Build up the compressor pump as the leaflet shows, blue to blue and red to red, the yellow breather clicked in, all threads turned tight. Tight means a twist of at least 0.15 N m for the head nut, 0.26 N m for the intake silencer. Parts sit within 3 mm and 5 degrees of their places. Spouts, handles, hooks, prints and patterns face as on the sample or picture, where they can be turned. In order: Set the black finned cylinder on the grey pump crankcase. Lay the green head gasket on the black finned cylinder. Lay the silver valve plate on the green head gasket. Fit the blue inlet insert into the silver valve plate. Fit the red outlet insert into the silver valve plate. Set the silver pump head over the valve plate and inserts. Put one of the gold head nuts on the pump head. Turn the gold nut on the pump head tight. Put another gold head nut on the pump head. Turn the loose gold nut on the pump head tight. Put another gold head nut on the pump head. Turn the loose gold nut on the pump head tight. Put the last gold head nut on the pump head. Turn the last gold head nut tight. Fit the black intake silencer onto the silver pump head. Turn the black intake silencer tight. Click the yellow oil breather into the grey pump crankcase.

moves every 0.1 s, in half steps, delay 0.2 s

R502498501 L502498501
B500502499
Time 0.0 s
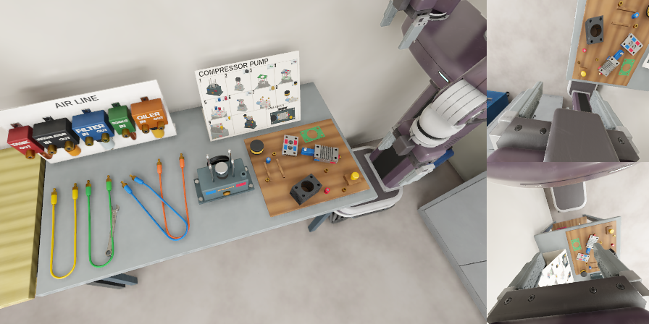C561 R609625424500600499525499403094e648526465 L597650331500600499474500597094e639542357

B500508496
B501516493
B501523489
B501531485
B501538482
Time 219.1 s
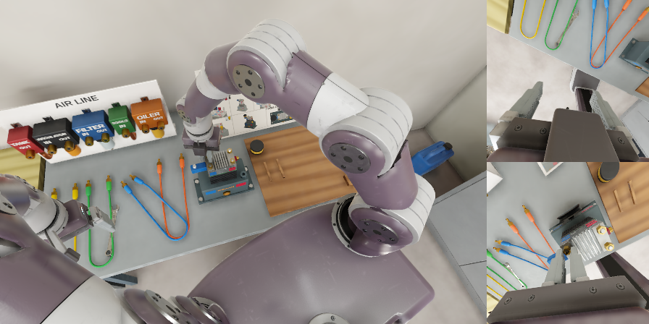C561 R473676349500600499598500482014e509564325 L416650283500600500585500553094e454539258

R496498504501610501500
R497498506503610500500
R499498507501610499500
R500498508501610501500
R503498508501610501500
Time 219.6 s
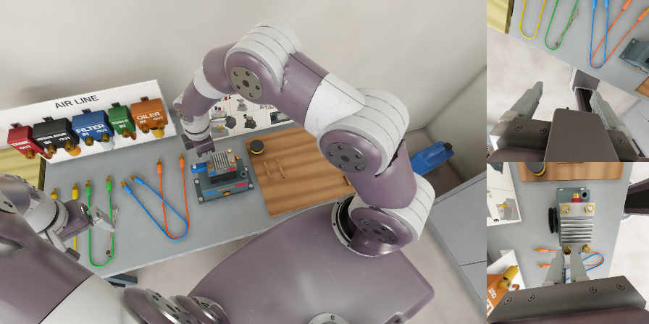C561 R471676351500600500534500406014e509565326 L416650283500600500585500553094e454539258

R503498508503612500500
R506498508503612500500
R507498507503610500500
R509498506503610500500
R510498504503610500500
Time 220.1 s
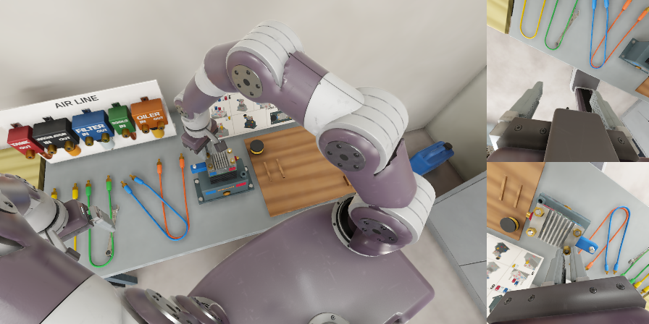C561 R471676353500600500436499424014e509566327 L416650283500600500585500553094e454539258

R511498503501610499500
R511498500501610499500
R511498500501612499500
R511498497501612499500
R510500496501610499500
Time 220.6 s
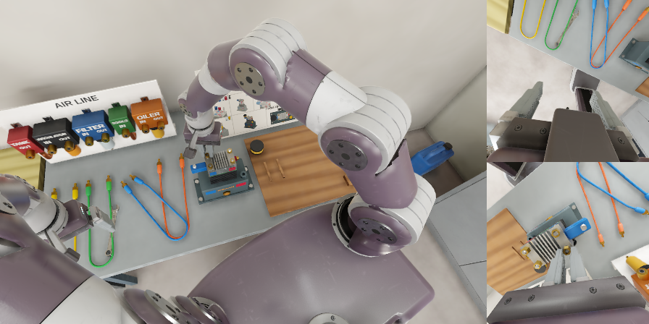C561 R473676354500600500401500517014e510566328 L416650283500600500585500553094e454539258

R510500493501610499500
R508500491501610499500
R506500491501608499500
R506500491501604499500
R503500491501592499500
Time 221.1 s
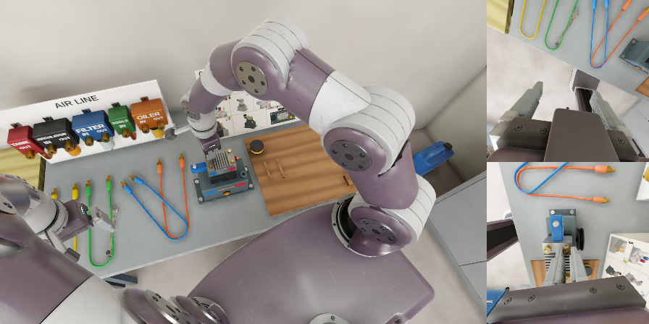C561 R475676352500600500465500594014e511565327 L416650283500600500585500553094e454539258

R503500494501556499500
hold
R503500500500502500500
hold
hold
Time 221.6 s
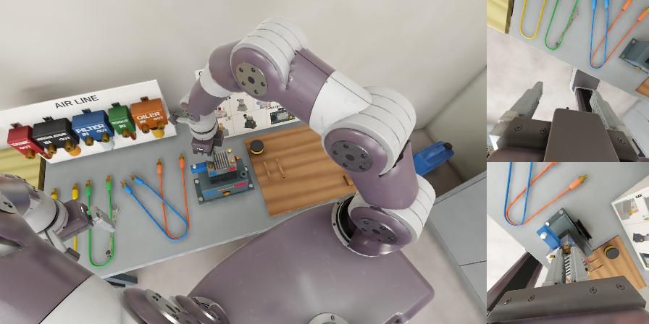C561 R475676351501600500518500598014e511564326 L416650283500600500585500553094e454539258

R503500500500500500510
R503500500500500500507
hold
hold
R501496499
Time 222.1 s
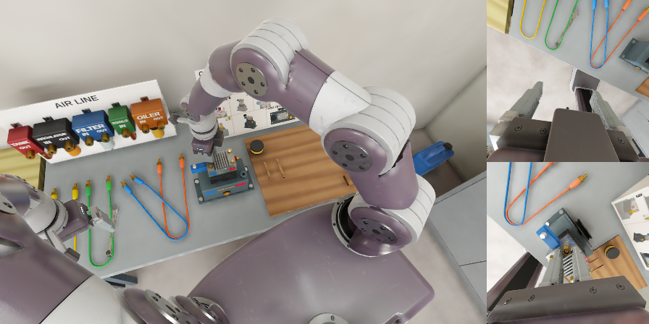C561 R475677351501600499519500598021e511564326 L416650283500600500585500553094e454539258

R494496500
R487498501501494501500
R490500501500468500500
R499500501500440500500
R503498500500414500500
R504498499499398501500
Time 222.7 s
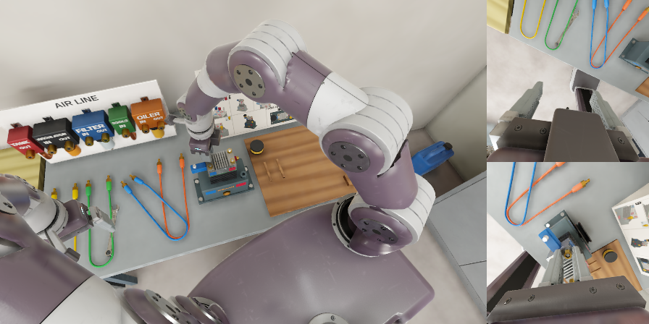C561 R473676351501600500508500600021e510565326 L416650283500600500585500553094e454539258

R503498497497390500500
R503498500500388500500
R503498500500390500500
R503498500500390500500
R501498499499388499500
